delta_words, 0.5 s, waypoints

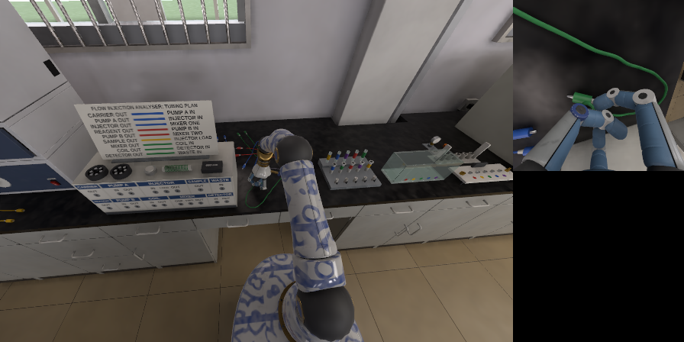R 12 742 577, -13 98 -16, -64 -21 -74, 12, tips 0 28 101, 7 -2 123, -5 4 125. Base. Head -5 47. Camera 749, 0 73 68, 100 0 0

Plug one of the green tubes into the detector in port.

R up 7 tipaway 0 open 1t500499499i486501489m514497488 B500500500
